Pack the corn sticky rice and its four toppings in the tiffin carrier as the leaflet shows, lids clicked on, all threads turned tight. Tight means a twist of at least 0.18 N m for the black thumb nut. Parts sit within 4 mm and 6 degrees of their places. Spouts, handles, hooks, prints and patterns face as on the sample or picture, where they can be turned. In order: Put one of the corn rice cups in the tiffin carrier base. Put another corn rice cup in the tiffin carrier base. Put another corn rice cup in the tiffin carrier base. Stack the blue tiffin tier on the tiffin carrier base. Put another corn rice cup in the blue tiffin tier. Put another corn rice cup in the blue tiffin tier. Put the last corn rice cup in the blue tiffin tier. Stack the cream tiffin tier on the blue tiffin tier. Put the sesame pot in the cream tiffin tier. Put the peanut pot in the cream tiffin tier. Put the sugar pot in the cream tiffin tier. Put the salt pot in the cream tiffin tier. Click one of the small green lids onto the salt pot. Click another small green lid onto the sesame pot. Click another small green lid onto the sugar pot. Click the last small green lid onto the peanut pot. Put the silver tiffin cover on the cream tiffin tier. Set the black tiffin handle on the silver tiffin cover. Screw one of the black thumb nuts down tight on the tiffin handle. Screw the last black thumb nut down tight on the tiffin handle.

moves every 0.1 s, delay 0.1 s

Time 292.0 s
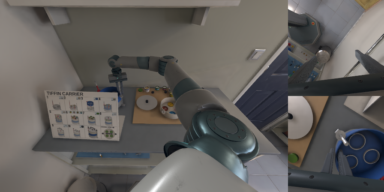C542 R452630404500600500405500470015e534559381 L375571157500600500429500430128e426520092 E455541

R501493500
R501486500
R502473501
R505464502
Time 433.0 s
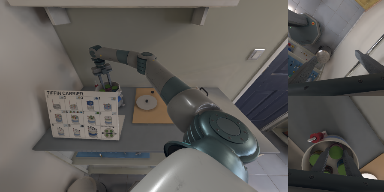C542 R425616409500600501577500564045e503553376 L374570158500600500429500430128e425520093 E455541

R501492500
R502489500
hold
R503492498
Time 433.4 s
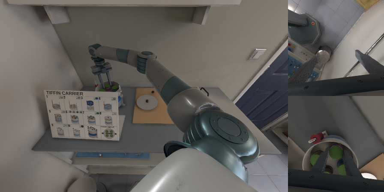C542 R425614408500600500577500564045e504552374 L375570157500600500429500430128e426520092 E455541

hold
hold
hold
hold
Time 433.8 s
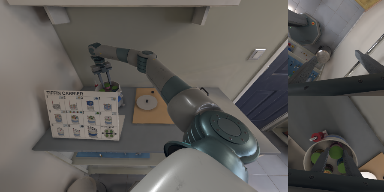C542 R425613408500600500577500564045e504551375 L375570157500600500429500430128e426520092 E455541

hold
R501502500
R501505500
R501508500
R501508500
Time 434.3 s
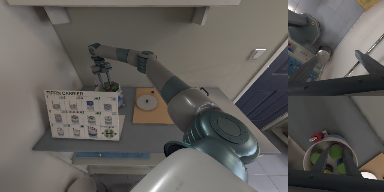C542 R425614408500600500577500564045e504552375 L375570157500600500429500430128e426520092 E455541

R501505500
R501502500500500500510
hold
hold
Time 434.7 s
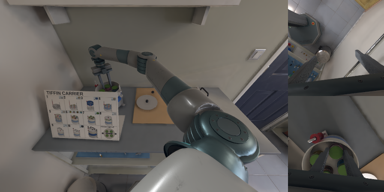C542 R425616408500600500577500564055e503553375 L375570157500600500429500430128e426520092 E455541

hold
hold
hold
R502493500
R502485500
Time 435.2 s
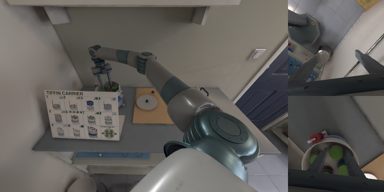C542 R425616408500600500577500564055e503553375 L375570157500600500429500430128e426520092 E455541

R504472500
R509463500
R524466500
R541475501500499500500
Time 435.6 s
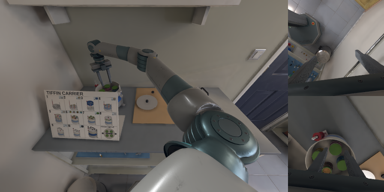C542 R426609408500600500577500564055e504549375 L375570157500600500429500430128e426520092 E455541

R558487501
R567494502499498500505
R571498502
R571499501499498500500
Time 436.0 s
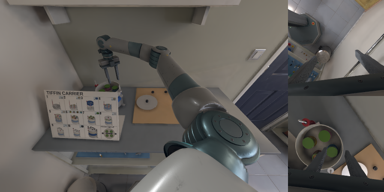C542 R444603409500600501576500565060e520547379 L375570157500600500429500430128e426520092 E455541

R571500501e567500503
R572500501
R572499501499499500500
R572499500499498500500
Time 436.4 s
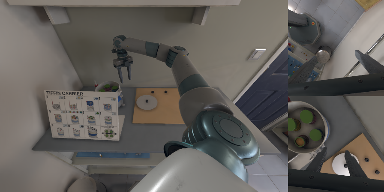C542 R467603410500600501575500566060e544548380 L375570157500600500429500430128e426520092 E455541

R572499501
R571500501
R571500501500499499500
R571500501500498499500
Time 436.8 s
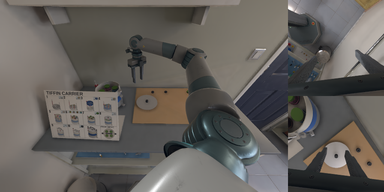C542 R491603410499600500574500567060e565549377 L375570158500600500429500430128e426520092 E455541

R571499501
R571499501499498500500
R571499501
R571500502
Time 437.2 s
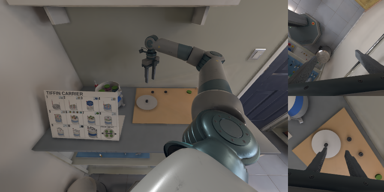C542 R514603411500600500572500569060e585551370 L374570158500600500429500430128e425520092 E455541

R571500503500499499500
R571501505500498499500
R571502506
R570503508500498500500
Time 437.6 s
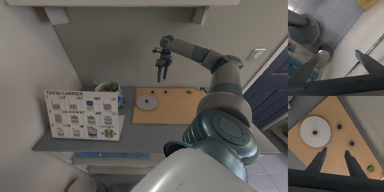C542 R534603412500600500572500570060e600553361 L374570158500600500429500430128e425520092 E455541

R570504510
R570504512
R569505513500499499500
R569506515501498499500
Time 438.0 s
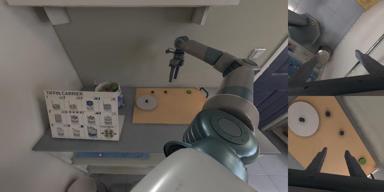C542 R560605416499600499570501571060e611554352 L374570158500600500429500430128e425520092 E455541

R568507516
R568508518e512504488 Le500500500
R567508520500499500500
R566509521
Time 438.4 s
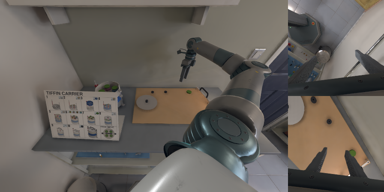C542 R583608422500600500569500572060e617554346 L374570158500600500429500430128e425520092 E455541

R562509520500498499500
R556508519
R543506515501499499500
R530504510
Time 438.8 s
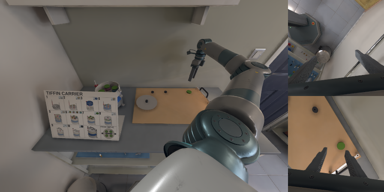C542 R603611428499600499568501574060e617555346 L374570158500600500429500430128e425520092 E455541

R516501505
hold
hold
hold
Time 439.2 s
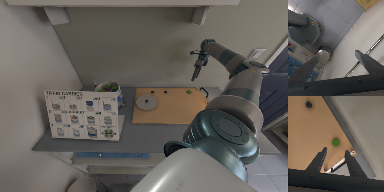C542 R609612430499600499568501574060e616554347 L374570158500600500429500430128e425520092 E455541

hold
hold
R499499499
R498498499
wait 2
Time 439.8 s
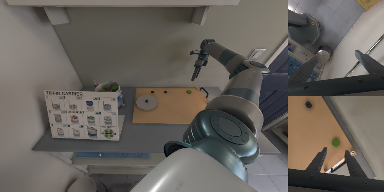C542 R609612431500600500568500574060e617554347 L374570158500600500429500430128e425520092 E455541

hold
hold
R500504498
R500511498
R501524498
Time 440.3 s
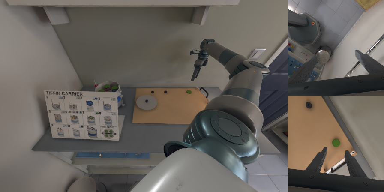C542 R608612431500600500568500574060e617554347 L374570158500600500429500430128e425520092 E455541

R501535498
R501545499
R500549499
R500551499
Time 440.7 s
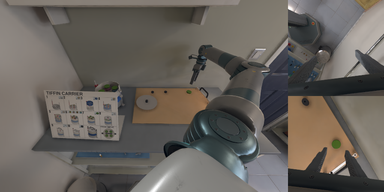C542 R608622430500600500568500574060e617555346 L374570158500600500429500430128e425520092 E455541

R500550499
R501546499
R500539499
R500528499
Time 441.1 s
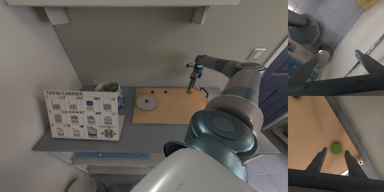C542 R608639430500600499568501574060e616556348 L374570158500600500429500430128e425520092 E455541

R500519499
hold
R500504499
hold
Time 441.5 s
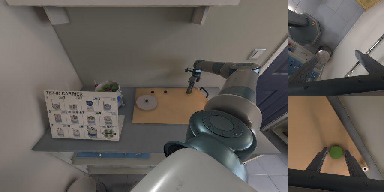C542 R609648430500600500568500574060e614557349 L374570158500600500429500430128e425520092 E455541

hold
hold
R500498499500499500480
hold
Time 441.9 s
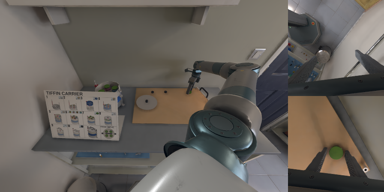C542 R608648430500600500568500574057e614557349 L374570158500600500429500430128e425520092 E455541

hold
hold
R500499499501500500494
hold
hold
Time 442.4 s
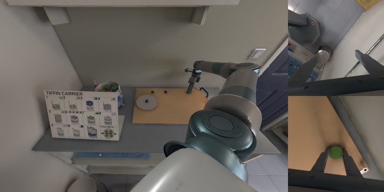C542 R609648430500600500567500574045e614557349 L374570158500600500429500430128e425520092 E455541

hold
R500492499500500500490
R498485498
R491472496500501500500
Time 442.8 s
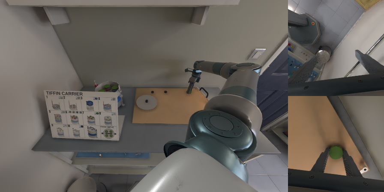C542 R609647430500600500567500574045e615557349 L374570158500600500429500430128e425520092 E455541

R482463492e509499490 Le500500500
R466460487e510500489
R452463482500501500500
R443468478499502500500
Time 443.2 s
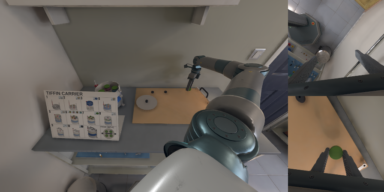C542 R601636428500600501568500574045e617556346 L374570158500600500429500430128e425520092 E455541

R440470476
R439470476499502500500
R438470476
R438470476499502501500
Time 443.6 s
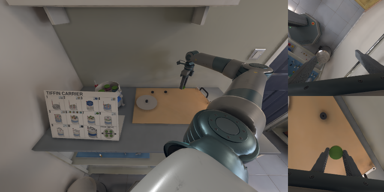C542 R582626421501600501569499572045e619555344 L374570158500600500429500430128e425520092 E455541

R438471476499502501500
R438471476
R438471476500502500500
R438471476
